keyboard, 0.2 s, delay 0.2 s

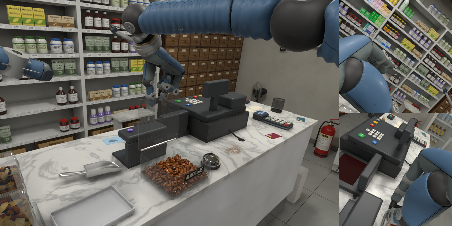R -29 248 828, -8 99 9, 75 0 66, 6, tips 26 53 198, 29 98 200, 11 72 101, -19 69 90. L -261 43 346, 35 25 90, 89 20 -40, 154, tips 26 17 196, 37 -167 199, 7 -168 200, -22 -169 194. Camera 523, 2 34 94, 100 -7 0

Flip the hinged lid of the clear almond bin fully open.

R> z18 thumb 1 -12 0 index 0 8 0 middle 0 -2 5 ring 0 -2 7
